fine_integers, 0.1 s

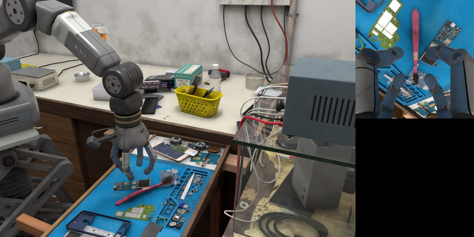R 232 -448 735, 2 -1 -100, 76 65 1, 44, tips 0 -29 124, 28 0 123, 0 29 123, -28 0 123. Camera -57 -1016 1168, 54 72 -43, 79 -61 -3
23210,-44837,73460,13140,28331,-25,4366,0,-2852,12351,2800,0,12281,0,2854,12307,-2808,0,12326

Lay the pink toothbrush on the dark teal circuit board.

23239,-44854,72907,13141,28336,-25,4190,0,-2551,12353,2595,0,12284,0,2601,12309,-2553,0,12328
